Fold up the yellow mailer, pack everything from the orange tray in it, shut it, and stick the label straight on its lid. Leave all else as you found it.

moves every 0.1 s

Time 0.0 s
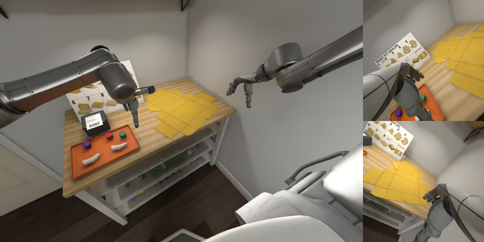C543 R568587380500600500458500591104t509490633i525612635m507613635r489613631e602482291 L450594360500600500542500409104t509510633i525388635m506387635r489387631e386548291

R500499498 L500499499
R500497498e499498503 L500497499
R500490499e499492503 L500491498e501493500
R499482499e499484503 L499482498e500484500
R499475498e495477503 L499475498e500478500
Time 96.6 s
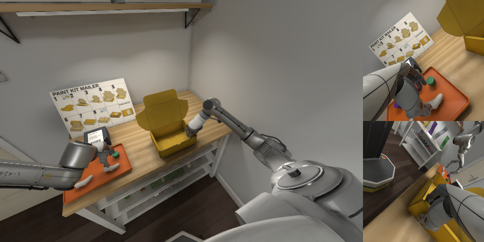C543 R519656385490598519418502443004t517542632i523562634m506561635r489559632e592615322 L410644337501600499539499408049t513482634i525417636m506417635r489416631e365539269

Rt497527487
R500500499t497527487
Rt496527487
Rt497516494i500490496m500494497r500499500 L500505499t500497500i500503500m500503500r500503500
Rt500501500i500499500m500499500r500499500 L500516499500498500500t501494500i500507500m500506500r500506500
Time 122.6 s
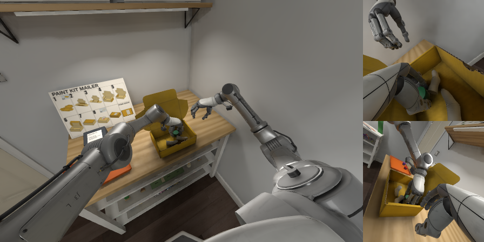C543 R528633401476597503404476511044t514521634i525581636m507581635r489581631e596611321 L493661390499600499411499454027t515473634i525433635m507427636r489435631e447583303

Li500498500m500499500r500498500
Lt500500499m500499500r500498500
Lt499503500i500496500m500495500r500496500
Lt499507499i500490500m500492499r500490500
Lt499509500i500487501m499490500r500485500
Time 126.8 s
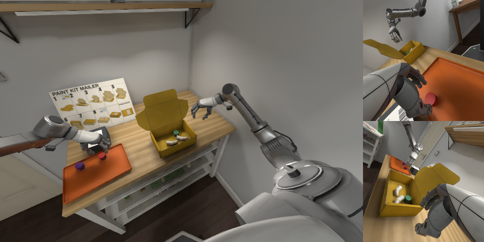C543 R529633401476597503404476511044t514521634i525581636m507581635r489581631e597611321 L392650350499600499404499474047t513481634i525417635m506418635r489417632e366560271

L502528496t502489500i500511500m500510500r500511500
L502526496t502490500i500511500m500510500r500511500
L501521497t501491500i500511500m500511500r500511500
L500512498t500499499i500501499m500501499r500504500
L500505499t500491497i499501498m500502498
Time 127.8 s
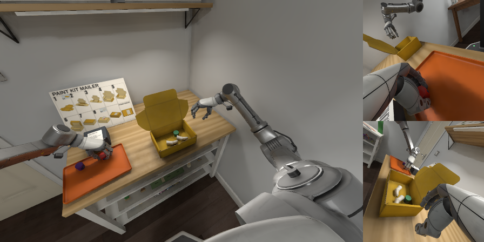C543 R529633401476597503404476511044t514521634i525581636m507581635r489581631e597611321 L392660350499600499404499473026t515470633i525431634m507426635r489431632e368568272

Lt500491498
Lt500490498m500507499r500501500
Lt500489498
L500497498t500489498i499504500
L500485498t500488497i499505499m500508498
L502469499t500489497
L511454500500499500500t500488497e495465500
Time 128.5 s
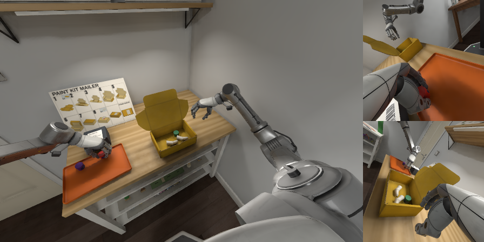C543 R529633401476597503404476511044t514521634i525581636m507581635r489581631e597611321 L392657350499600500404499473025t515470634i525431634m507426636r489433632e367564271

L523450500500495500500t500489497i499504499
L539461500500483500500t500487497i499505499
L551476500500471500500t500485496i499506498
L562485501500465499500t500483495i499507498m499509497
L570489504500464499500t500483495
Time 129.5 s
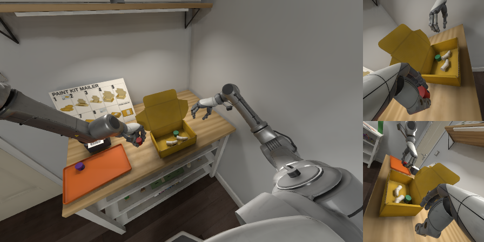C543 R529633401476597503404476511044t514521634i525581636m507581635r489581631e597611321 L446636356501600498464499407025t515470634i524432635m507426636r489434632e402518294

L560503531501462502500t500482495e596497532
L552509528501467502500t500482495e578515525
L542518521501474502500t500482495e552531519
L526532512501485501500t500482495e515551516
L511542504t500482495e487564512
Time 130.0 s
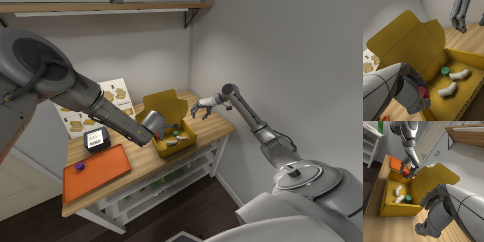C543 R528633401476597503404476511044t514521634i525581636m507581635r489581631e596611321 L473643371501600498521498402025t515470634i524432635m507426636r489434632e432526305

L501542500t500482495e478563507
L499535499t500482495e478557502
L501526499t500482495e483548500
L501519498501499500500t499482495e487539498
L500510499t499486496i500507498m500510496
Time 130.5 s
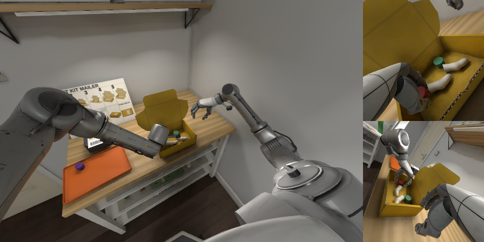C543 R529633401476597503404476511044t514521634i525581636m507581635r489581631e597611321 L474660371500600499522499402025t515470634i524432635m507426636r489434632e423552306

Lt499489498i500505499m500509497
Lt499488497
Lt499487497i499504499
Lt499490498i499503499m500506498
Lt500497499i500501499m500502499
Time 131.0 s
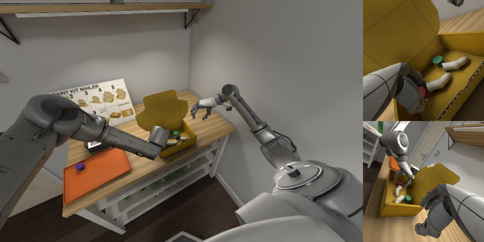C543 R528634401476597503404476511044t514521634i525581636m507581635r489581631e596611321 L474661371500600499522499403025t515471634i525433635m507427636r489434632e422554306

Lt500501500i501500500m500499500
Li500499500r500499500
Lm500499500r500498500
Lt500501500i500498500m500499500r500498500
Lt500503500i500497500m500497500r500496500
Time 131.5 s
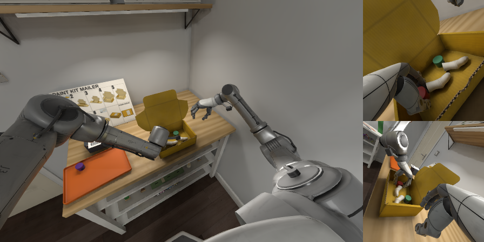C543 R528634401476597503404476511044t514521634i525581636m507581635r489581631e596611321 L474661371500600499522499403029t515473634i525431635m507425636r489433632e422554306

Lt499507500i500491501m500494500r500492500
Lt499508500i500488501m500492500r500489500
Lt499509499i500487500m500491499r500488500
Lt499507500i500490500m500493499r500487500
Lt499505500
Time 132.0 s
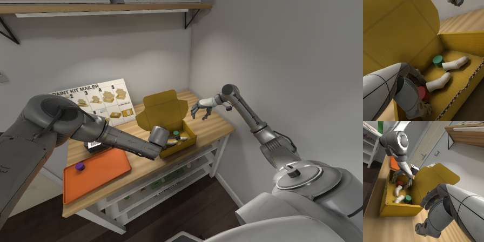C543 R528634401476597503404476511044t514521634i525581636m507581635r489581631e596611321 L474661371500600499522499403054t513484634i525415635m507413635r489417632e422554306

hold
hold
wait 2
L500497498
L500484498e492497498
L499468499e487488498
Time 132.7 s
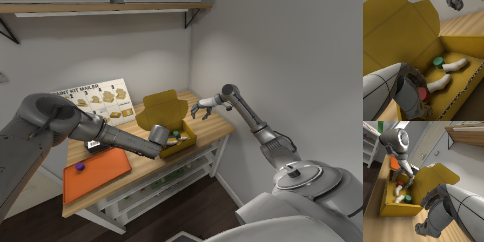C543 R528633401476597503404476511044t514521634i525581636m507581635r489581631e596611321 L474657371500600499522499403058t513486634i525413636m507412635r489412632e421553306

L497452499e486470496
L493445496500502500500e486457494
L477455485500512500500e467460486
L457471474500523500500e445470475
L440486466499531500500e428482463
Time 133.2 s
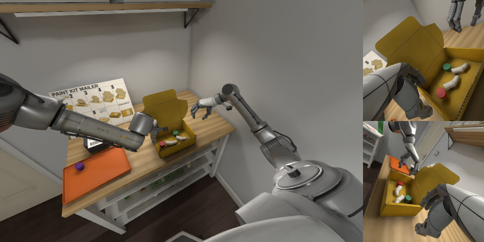C543 R528633401476597503404475511044t514521634i525581636m507581635r489581631e596611321 L462636364500600500501500400058t513486634i525412636m507412635r489412632e404535300

L432494462499534500500e426489455
L428499462499533499500e433492451
L428501465499531499500
L426502470499528500500
L424503475499525500500
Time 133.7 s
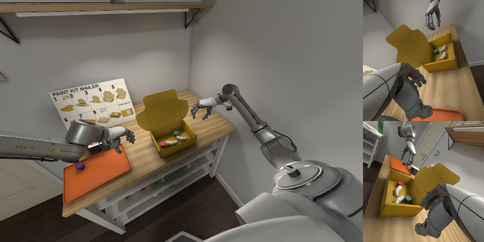C543 R529633401476597503404476511044t514521634i525581636m507581635r489581631e597611321 L426636349499600500449500414058t513486634i525412636m507412635r489412632e372531276

L422503479499523499500
L422504481498522499500e484498477
L422503482499521500500e487504482
L422504481499521500500e484518481
L425503482499520500500e483530482
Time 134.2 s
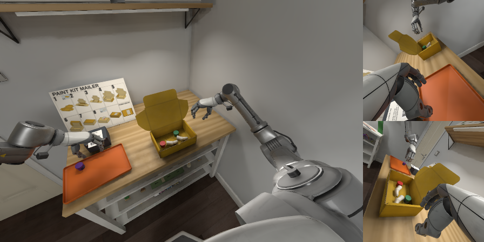C543 R529633401476597503404476511044t514521634i525581636m507581635r489581631e597611321 L388637341500600501421500439058t513486634i525412636m507412635r489412632e361532261

L428506482498519501500e485539485
L447514485498514501500e491540493
L468522490499508500500e498534503
L487517495499503500500e501522505
L496506498e502509505
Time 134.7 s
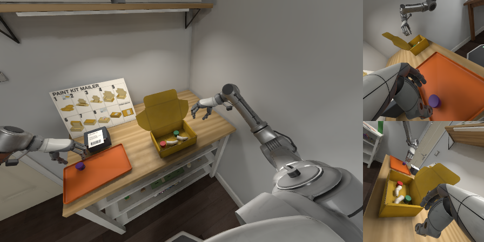C543 R529633401476597503404476511044t514521634i525581636m507581635r489581631e597611321 L369644337500600499411500454058t513486634i525412636m507412635r489412632e357547257

hold
hold
L501511497t501496500i500502500m500502500r500502500
L501522497t501493500i500505500m500505500r500505500
L502529497t502490500i500509500m500508500r500508500
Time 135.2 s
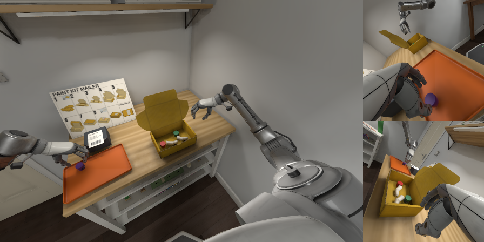C543 R529633401476597503404476511044t514521634i525581636m507581635r489581631e597611321 L369649336500600499411499454052t513483634i525415636m507414635r489414632e357551258

L501529497t502490500i500510500m500510500r500510500
L501526497t502490500i500511500m500511500r500511500
L501521498t501491500i500510500m500511500r500511500
L501512499t499505500i500506500r500506500
Li500506500m499498500r500506500
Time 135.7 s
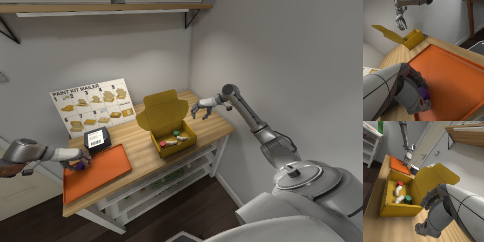C543 R529633401476597503404476511044t514521634i525581636m507581635r489581631e597611321 L369661336500600499411499454030t514476634i525431636m507428636r489430632e358560259

Lt501491498i499503499m499501499
Lt502481496i499506497m500504498
Lt502477495i499508497m500507498
L500499499t501488497i499506498m500506498
Lt500489497
Lt500489497m500507498
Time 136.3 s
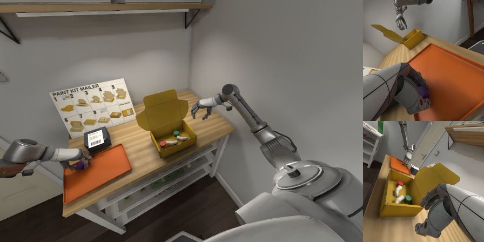C543 R529633401476597503404476511044t514521634i525581636m507581635r489581631e597611321 L369661336499600499411499454025t515470634i525433635m506426636r489434632e358560259

Lt500489497
Lt500489497
L500496499t500488497
L501483499t500488497
L503466499t500488498
L515453502t500487497
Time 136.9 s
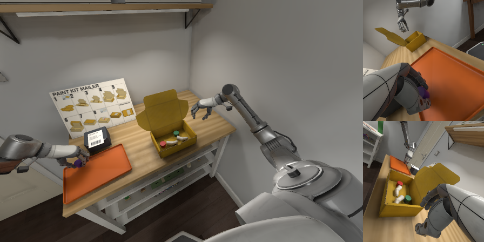C543 R529633401476597503404476511044t514521634i525581636m507581635r489581631e597611321 L370653336499600499412499453025t515471634i525433635m506426636r489434632e357555258

L531449507t500487497
L552462513t500485496i499507498m500508497e509467513
L567478517t500483495
L574490518t500482495i499508497
L575492519t500481495i499509497m500510497r500501500
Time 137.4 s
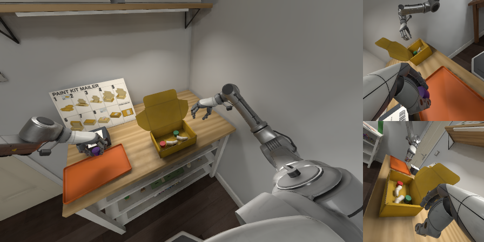C543 R529633401476597503404476511044t514521634i525581636m507581635r489581631e597611321 L396639343499600499412499453024t515470634i525433635m507426635r489434632e361539264

L575494518t500482495
L575494518t500482495
L574494521t500482495
L573495527t500482495
L570497534t500482495
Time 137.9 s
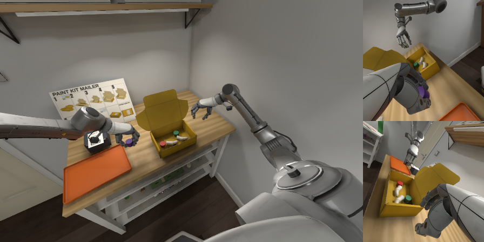C543 R529633401476597503404476511044t514521634i525581636m507581635r489581631e597611321 L438636355499600498411498453024t515470634i525434634m507426636r489434632e378536283

L567499538t500482495
L564499542t500482495i499508498m499510497
L561501544t500482495
L557504542t500482495
L550511536t500482495
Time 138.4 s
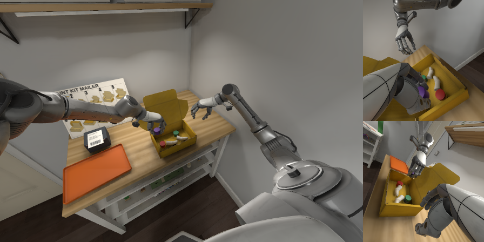C543 R529633401476597503404476511044t514521634i525581636m507581635r489581631e597611321 L467637374499600498411498454023t515470634i525434635m506426636r489434632e407542301

L531526523t500482495r500501499
L513540510t500482495r500503499
L501543501t500482495
L499538499t499482495
L498529499t499481495
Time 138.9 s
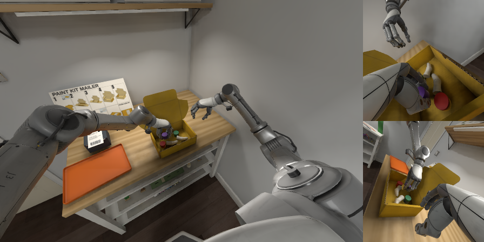C543 R528633401476597503404476511044t514521634i525581636m507581635r489581631e597611321 L476655381500600498411499454023t515470634i525435635m506427636r489435631e419561305

L499521498t499481495
L499510499t499484496i499505499r500501499
Lt498488497i499504499m500509497
Lt498487497
Lt498487496
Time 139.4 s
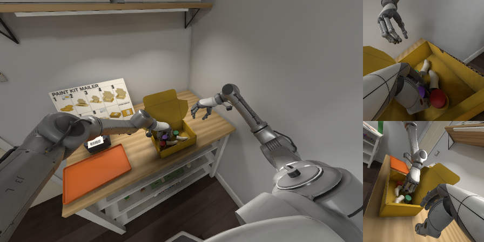C543 R528633401476597503404476511044t514521634i525581636m507581635r489581631e597611321 L476661381499600499411499454024t515471634i525434635m506427636r489435631e420566305

Lt498487496
Lt498487496
Lt498487497
L499498497t498487497r499500500
Lt498487497
Lt498486497
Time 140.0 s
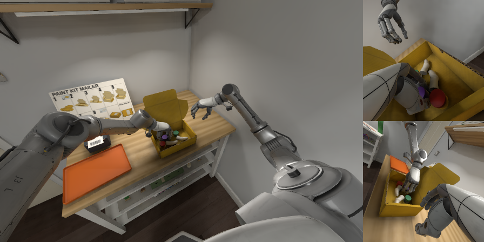C543 R528633401476597503404476511044t514521634i525581636m507581635r489581631e597611321 L476661381499600499412499453024t515471634i525434635m506427636r488435631e420566304

Lt498487497m500508497r501501500
Lt497487497
Lt499493498i500502499m500504498r500501500
Lt500500499i500500501m500500501r499500500
Lt500501500i500499500m500499500r499499500
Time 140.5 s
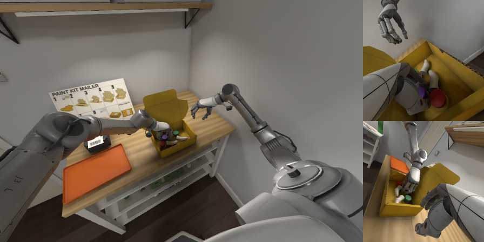C543 R528633401476597503404476511044t514521634i525581636m507581635r489581631e597611321 L476661381499600499411499453026t515472634i525434636m506426636r488435631e420566304

Lr500498500
Lt500501500i500499499m500499499
Li500498500m500499500r500498500
Lt499504500i500495500m500496500r500495500
Lt499507500i500488501m500493500r500489500
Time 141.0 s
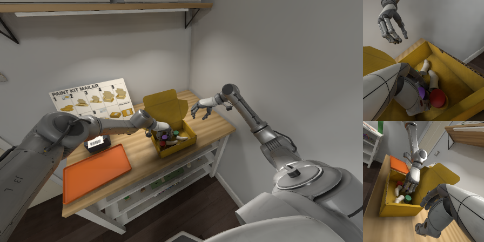C543 R528633401476597503404476511044t514521634i525581636m507581635r489581631e597611321 L476661381499600499411499453033t514475634i525429635m506422636r488430631e420566305

Lt499505500r500489500
Li500493500m501498500r500491500
Li500497500
hold
R495499493499503498500
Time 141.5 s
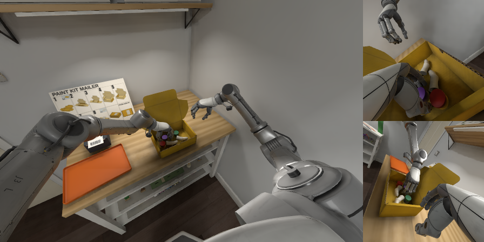C543 R528633401476597503404476511044t514521634i525581636m507581635r489581631e597611321 L476661381499600499411499453044t514479634i525420636m507419636r488419631e420566305

R486499483497509495500
R476500471495517492500 L499491498
R466500460494524489500 L499476498
R460500453493528487500e487520490 L499460498
R458500451492530486500e474522497 L498448497
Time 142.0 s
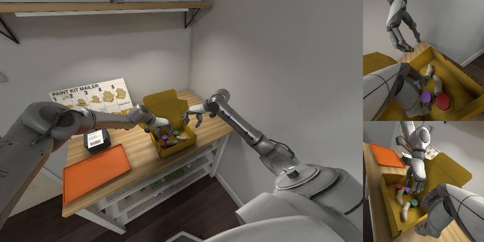C543 R514634383494600498412496548044t514521634i525581636m506581635r489581631e596617316 L475650381499600500411499453044t514479634i525420636m507419636r488419631e418558305

R458501452492530486500e462521504 L491449492502495498500
R458501453492530486500 L478461482506486494500
R462507457493527487500 L465477470510478489500
R469516464494521490500 L456487462513473486500
R480529474496513493500 L454493462513470485500
